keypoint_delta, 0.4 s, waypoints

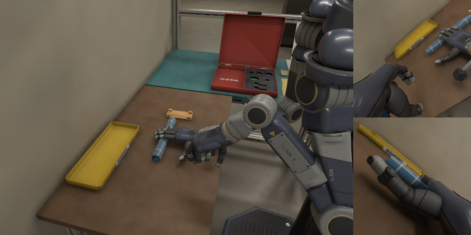R -9 694 761, -47 87 12, -84 -49 23, 96, tips 121 32 36, 26 141 100, 4 148 107, -17 142 100, -39 125 83. L 90 521 528, 0 100 0, 96 0 -29, 50, tips 15 -14 125, 24 -79 125, 7 -80 125, -10 -40 66, -22 -39 59. Base. Camera 1508, 0 57 82, 100 0 0

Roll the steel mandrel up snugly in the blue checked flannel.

R468494512501498497507506495t500500500i500498502m500500500r500498502l500499501 L492502511496500499504500497t500500500i500500500m500500500r500500500l501500500 B500500500
